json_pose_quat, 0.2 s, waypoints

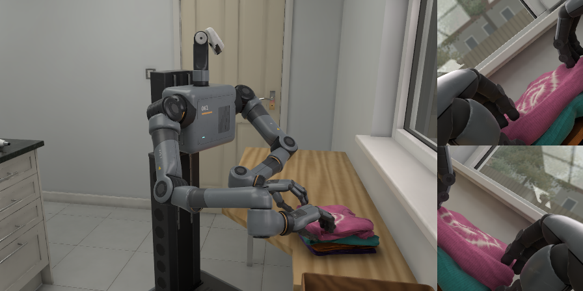R 655 -155 94, 29 60 -74, 32 67 67, 24, tips 16 26 123, 25 67 124, 6 67 124, -14 67 121. L 534 -55 94, 60 26 -76, -69 -30 -66, 24, tips 17 -27 124, 25 -67 125, 6 -67 125, -14 -67 121. Base. Camera 1065 -1096 614, -62 74 -26, 76 64 0
{"right": {"position": [0.655, -0.155, 0.094], "rotation": [0.081, 0.206, 0.911, 0.349], "gripper": 0.024, "thumb": [0.016, 0.026, 0.123], "index": [0.025, 0.067, 0.124], "middle": [0.006, 0.067, 0.124], "ring": [-0.014, 0.067, 0.121]}, "left": {"position": [0.534, -0.055, 0.094], "rotation": [0.294, -0.783, 0.514, -0.190], "gripper": 0.024, "thumb": [0.017, -0.027, 0.124], "index": [0.025, -0.067, 0.125], "middle": [0.006, -0.067, 0.125], "ring": [-0.014, -0.067, 0.121]}, "base": [0.000, 0.000, 0.000]}

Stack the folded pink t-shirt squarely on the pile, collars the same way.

{"right": {"position": [0.655, -0.155, 0.097], "gripper": 0.027, "thumb": [0.016, 0.024, 0.123], "index": [0.025, 0.068, 0.124], "middle": [0.006, 0.069, 0.124], "ring": [-0.014, 0.069, 0.121]}, "left": {"position": [0.534, -0.055, 0.098], "gripper": 0.027, "thumb": [0.017, -0.025, 0.124], "index": [0.025, -0.069, 0.125], "middle": [0.006, -0.068, 0.125], "ring": [-0.014, -0.068, 0.121]}}
